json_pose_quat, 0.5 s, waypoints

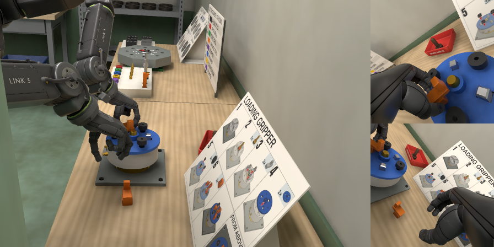R 453 -215 1031, 0 0 -100, 94 34 0, 34, tips 12 16 105, 20 63 105, 5 63 106, -8 34 55, -18 33 51. L 473 43 974, 1 1 -100, -87 -49 -1, 22, tips 14 -21 105, 20 -56 105, 5 -55 106, -9 -36 47, -18 -35 43. Base. Camera 538 -916 1447, 10 90 -43, 99 -7 7
{"right": {"position": [0.453, -0.215, 1.031], "rotation": [0.001, -0.574, -0.819, -0.001], "gripper": 0.034, "thumb": [0.012, 0.016, 0.105], "index": [0.020, 0.063, 0.105], "middle": [0.005, 0.063, 0.106], "ring": [-0.008, 0.034, 0.055], "little": [-0.018, 0.033, 0.051]}, "left": {"position": [0.473, 0.043, 0.974], "rotation": [0.006, -0.863, 0.506, -0.001], "gripper": 0.022, "thumb": [0.014, -0.021, 0.105], "index": [0.020, -0.056, 0.105], "middle": [0.005, -0.055, 0.106], "ring": [-0.009, -0.036, 0.047], "little": [-0.018, -0.035, 0.043]}, "base": [0.000, 0.000, 0.000]}

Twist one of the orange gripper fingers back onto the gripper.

{"right": {"position": [0.470, -0.185, 0.982], "rotation": [-0.002, -0.624, -0.782, -0.001], "gripper": 0.032, "thumb": [0.012, 0.017, 0.105], "index": [0.020, 0.062, 0.106], "middle": [0.005, 0.062, 0.106], "little": [-0.018, 0.033, 0.050]}, "left": {"position": [0.473, 0.042, 0.981], "gripper": 0.032, "thumb": [0.014, -0.015, 0.105], "index": [0.020, -0.063, 0.105], "middle": [0.005, -0.063, 0.105], "ring": [-0.009, -0.035, 0.048], "little": [-0.018, -0.035, 0.044]}}
